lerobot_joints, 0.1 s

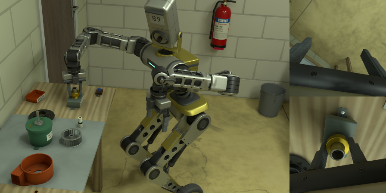R joints 102 38 -97 93 99 -90 -25, 476 -163 64, 0 0 -100, -98 18 0, 45. L joints 3 113 15 108 117 -99 23, 331 400 185, 0 0 -100, 0 100 0, 110. Torso joints 220. Base. Camera 1035 1450 1028, -45 -74 -50, -87 50 5
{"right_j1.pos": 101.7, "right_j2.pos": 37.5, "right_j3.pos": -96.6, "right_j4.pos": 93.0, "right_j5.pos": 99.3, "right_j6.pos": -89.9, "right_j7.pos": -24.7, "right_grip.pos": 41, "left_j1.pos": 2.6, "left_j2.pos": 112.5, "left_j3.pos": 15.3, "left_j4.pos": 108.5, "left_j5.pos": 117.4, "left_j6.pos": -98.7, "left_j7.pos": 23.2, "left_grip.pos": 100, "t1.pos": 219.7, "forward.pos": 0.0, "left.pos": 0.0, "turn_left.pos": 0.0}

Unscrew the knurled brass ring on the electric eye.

{"right_j1.pos": 100.8, "right_j2.pos": 37.9, "right_j3.pos": -95.5, "right_j4.pos": 93.2, "right_j5.pos": 98.6, "right_j6.pos": -90.6, "right_j7.pos": -51.7, "right_grip.pos": 31, "left_j1.pos": 2.7, "left_j2.pos": 112.5, "left_j3.pos": 15.2, "left_j4.pos": 108.6, "left_j5.pos": 117.3, "left_j6.pos": -98.6, "left_j7.pos": 23.3, "left_grip.pos": 100, "t1.pos": 220.4, "forward.pos": 0.0, "left.pos": 0.1, "turn_left.pos": 0.0}
